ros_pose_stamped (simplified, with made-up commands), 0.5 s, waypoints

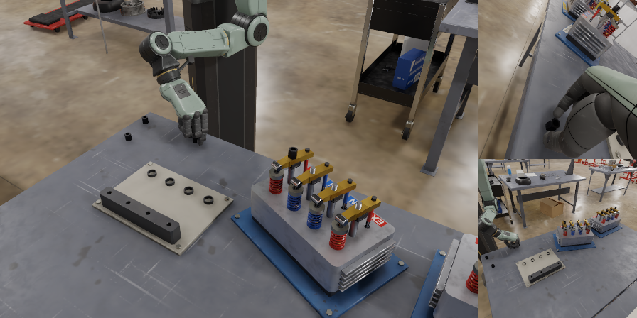R 275 -302 21, 3 1 -100, 99 15 3, 15, tips 19 32 149, 20 80 150, 8 53 89, -13 48 80. Base. Camera 1205 -687 703, -69 39 -61, 50 87 -1
pose: {position: {x: 0.2748, y: -0.3019, z: 0.0209}, orientation: {x: 0.653, y: 0.757, z: 0.014, w: 0.010}}
gripper: {position: 0.0150}
thumb: {thumb_x: 0.0195, thumb_y: 0.0322, thumb_z: 0.1489}
index: {index_x: 0.0203, index_y: 0.0798, index_z: 0.1499}
middle: {middle_x: 0.0083, middle_y: 0.0527, middle_z: 0.0891}
ring: {ring_x: -0.0134, ring_y: 0.0482, ring_z: 0.0798}
base: {forward: 0.0000, left: 0.0000, turn_left: 0.000}

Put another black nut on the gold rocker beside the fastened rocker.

pose: {position: {x: 0.2746, y: -0.3021, z: 0.0210}, orientation: {x: 0.653, y: 0.757, z: 0.013, w: 0.011}}
gripper: {position: 0.0063}
thumb: {thumb_x: 0.0195, thumb_y: 0.0391, thumb_z: 0.1489}
index: {index_x: 0.0214, index_y: 0.0740, index_z: 0.1500}
middle: {middle_x: 0.0074, middle_y: 0.0521, middle_z: 0.0886}
ring: {ring_x: -0.0134, ring_y: 0.0482, ring_z: 0.0799}
